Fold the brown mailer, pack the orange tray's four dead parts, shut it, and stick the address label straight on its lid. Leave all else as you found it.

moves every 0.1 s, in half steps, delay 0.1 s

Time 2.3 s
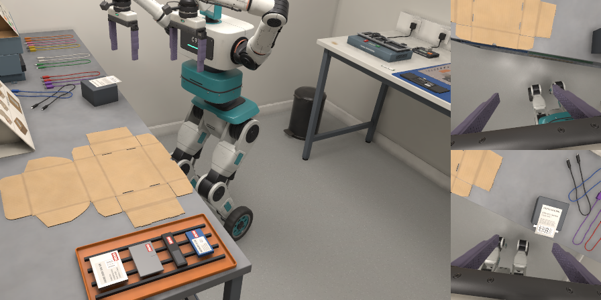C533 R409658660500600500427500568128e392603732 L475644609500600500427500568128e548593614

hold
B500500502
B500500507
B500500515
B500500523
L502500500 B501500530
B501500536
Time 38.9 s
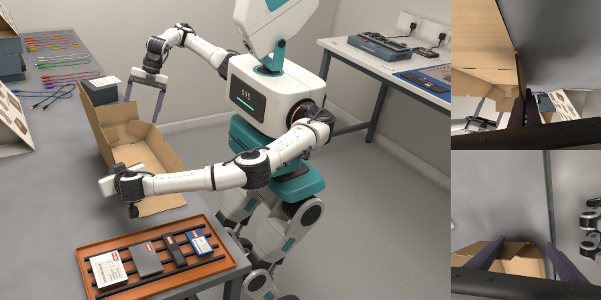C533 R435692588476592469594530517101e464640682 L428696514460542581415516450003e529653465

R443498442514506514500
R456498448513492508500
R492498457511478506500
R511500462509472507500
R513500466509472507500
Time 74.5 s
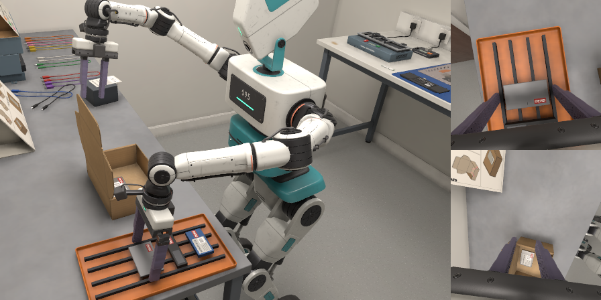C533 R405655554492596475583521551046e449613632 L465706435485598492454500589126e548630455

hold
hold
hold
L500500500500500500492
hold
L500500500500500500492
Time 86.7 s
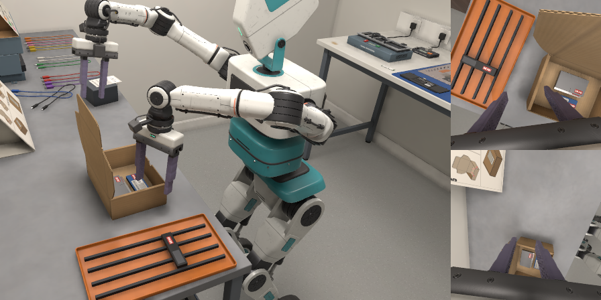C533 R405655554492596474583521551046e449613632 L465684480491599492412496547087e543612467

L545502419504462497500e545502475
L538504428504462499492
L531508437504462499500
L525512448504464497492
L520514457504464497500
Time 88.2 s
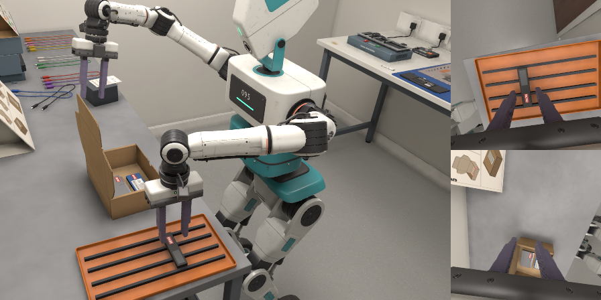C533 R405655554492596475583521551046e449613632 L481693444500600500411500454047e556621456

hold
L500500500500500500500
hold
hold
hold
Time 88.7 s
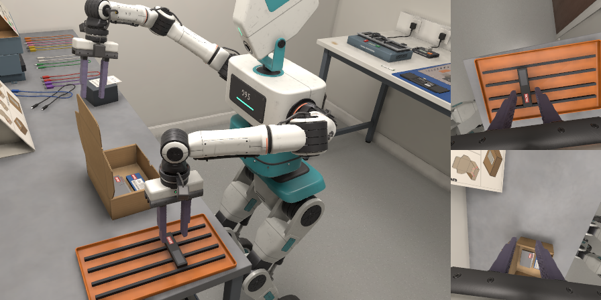C533 R405655554492596475583521551046e449613632 L481693444500600500411500455044e556621456

L503534504500498500507e501522490
L503566506e502536484
L502566502
L500544500
L500522502
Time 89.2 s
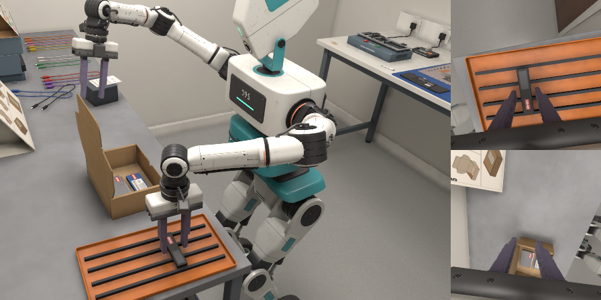C533 R405655554492596475583521551046e449613632 L482704444500600500411500454044e556626454

hold
L500500500
L500500498500500500492
L500500500500500500492
hold
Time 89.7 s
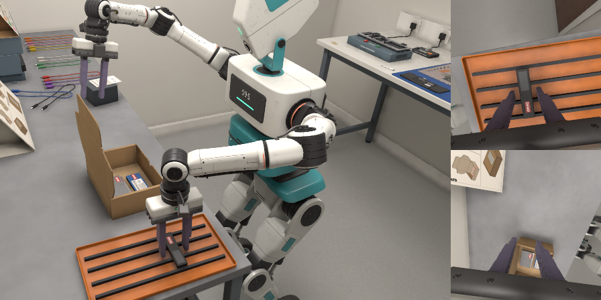C533 R405655554492596475583521551046e449613632 L482706444500600500411500454051e556627453

hold
L500500498500500500492
hold
L500500500
hold
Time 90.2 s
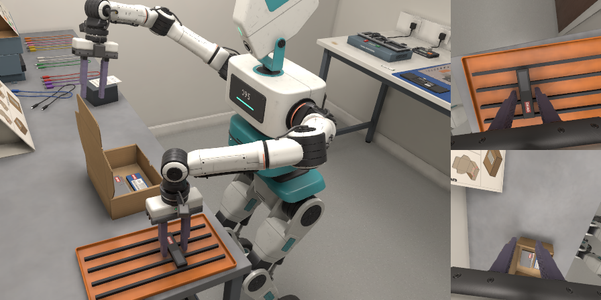C533 R405655554492596475583521551046e449613632 L482706444500600500411500454043e556627453

L500500502500500500492
hold
L500500500500500500492
hold
L500500498500500500492
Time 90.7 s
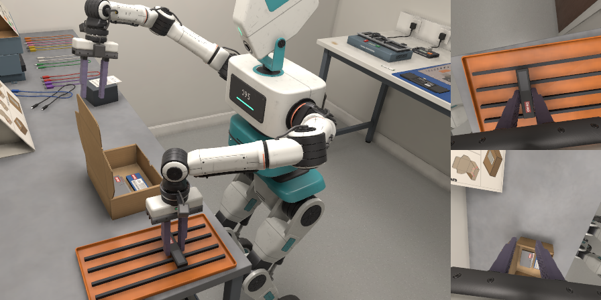C533 R405655554492596475583521551046e449613632 L482706444500600500411500454027e556627453

hold
hold
hold
L499454504
L496410515
L490406540500498500500
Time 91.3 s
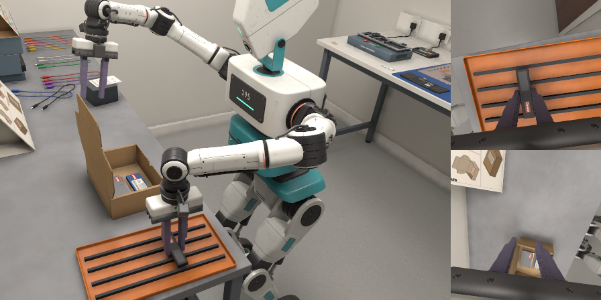C533 R405656554492596475583521551046e449613632 L482703444500600500411500454027e556626454

L481428567500496498500
L470452585500496498500e468464531
L459470595500496500500e458470534
L453486596e450480533
L449496594502498500500e445488536
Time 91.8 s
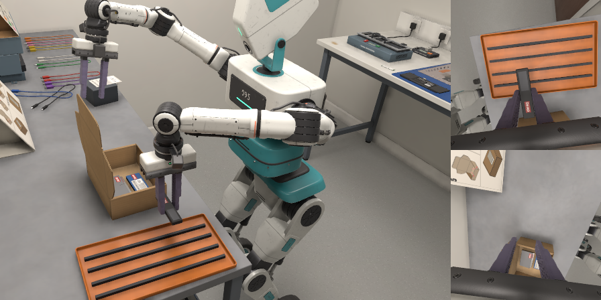C533 R405656554492596475583521551046e449614631 L475685463500600499413500451027e550616460

L447502595502498500500e441494541
L445502595e442494547
L447500595500498502500
L447498595
L447500595500498502500
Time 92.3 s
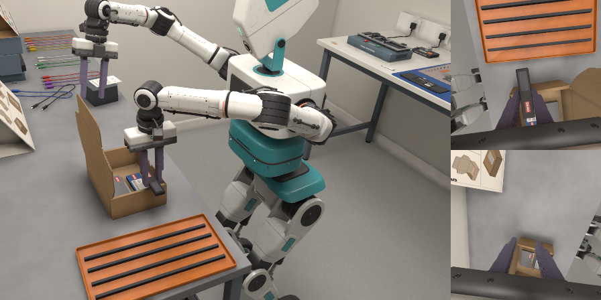C533 R405655554492596475583521551046e449613632 L460684489501600499413500450027e533614473

L447506593
L452526586500498500500
L460550572
L476578542e471534522
L490594514e488532500
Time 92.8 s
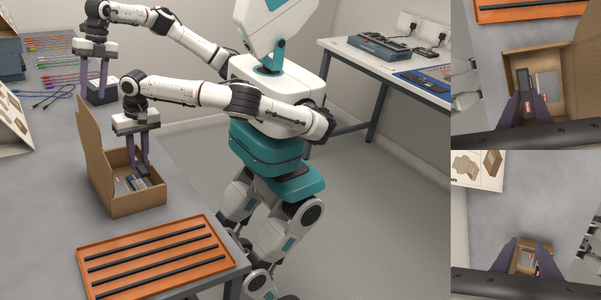C533 R405655554492596475583521551046e449613632 L447690512501600499414501448027e517619489

L498576500502500502500
L500546498502500502510
L502520500500500502508
hold
hold
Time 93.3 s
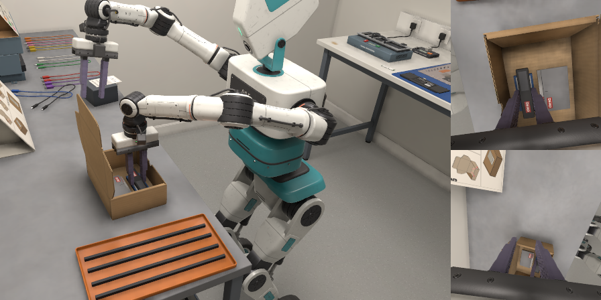C533 R405655554492596475583521551046e449613632 L446706514499600500414500448027e515625488

L502506498
hold
hold
hold
R493504493496500499500 L500462498
R486510486493500497500 L501416496
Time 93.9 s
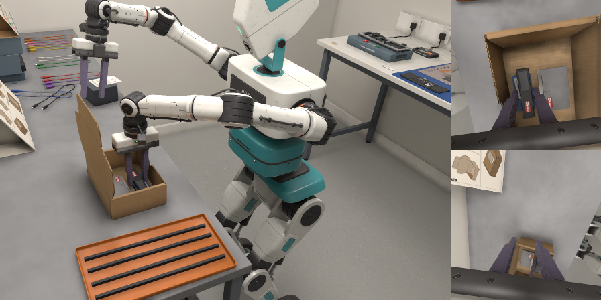C533 R405655554492596474583521551046e449613632 L446705514500600500414500448035e515625488

R483510482492498497500 L502394488
R483510482492498497500 L509400477498500502510
R482510484492498497500 L514408456497500507500
R484512484492498497500 L518418441497500508500
R485510482492498497500 L522428428497500508500e551464464
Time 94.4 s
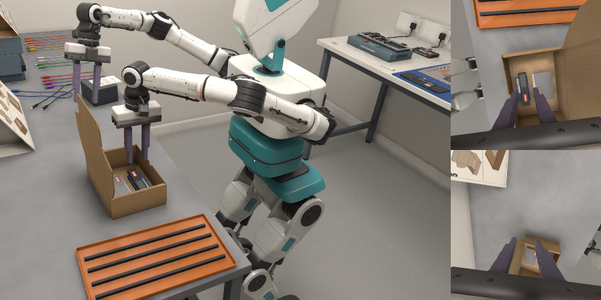C533 R400658549495594467583522551046e447617629 L448679507496600499414496448036e521614487

R483510482492498497500 L523432422497500510500e553468464
R483510482492498499500 L523434422497500510500e553474464
R485510480492500499500 L521434422497500510500e548480469
R485510480492500497500 L513436419495500511500e537486476
R487510480493498497500 L498440415495500511500e522492487
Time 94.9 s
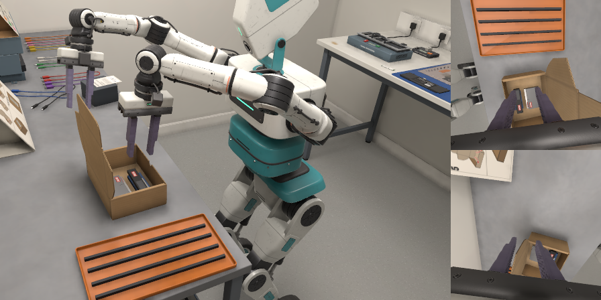C533 R396661544498591459583524550046e445620626 L454660486486599496415486449045e536606477

R491506477494498499500 L474452417495500511500
R494504475 L450464422495500511500
R495504479498500500500 L439484444497500508500
R497502482 L438498464497500507500
R502498484 L442504474497500505500
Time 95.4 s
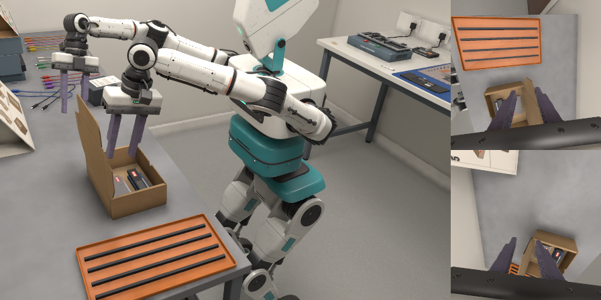C533 R394663538499590456583525550046e445623621 L444651467477597494417477449045e532608479

R501498490 L463502485
R499500496 L485502496
hold
hold
R505522493 L498520498
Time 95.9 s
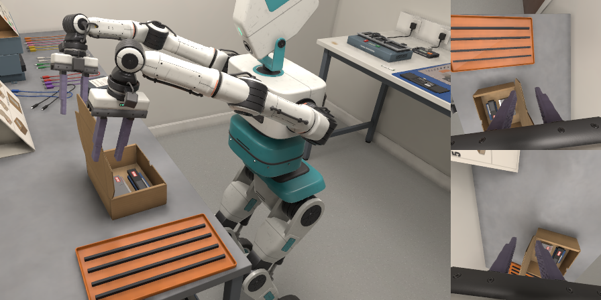C533 R395662536499590456583525550046e445623618 L438651464476597493417475450045e522614487

R510546486 L496540501
R512556482 L498550500
R514550484 L503546504500500502500
R524540497e496506525 L525540517
R536530509 L549532531
